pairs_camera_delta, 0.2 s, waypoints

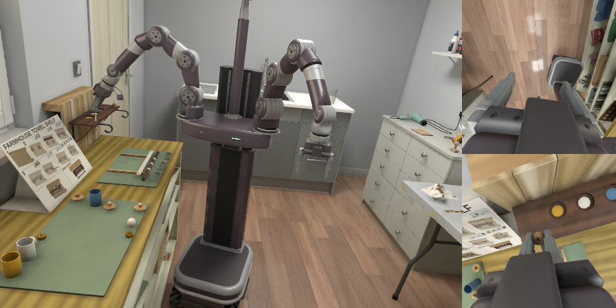R -678 -233 1639, -59 73 35, 11 -36 93, 23. L 307 68 1245, -10 93 37, -96 -18 20, 94. Base. Camera 739, 10 -93 -37

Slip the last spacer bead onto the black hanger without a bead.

R: position x=+4 y=+9 z=+2 rotation rx=-0.5 ry=+0.0 rz=+0.2 grip=-23 | L: position x=+0 y=+1 z=-1
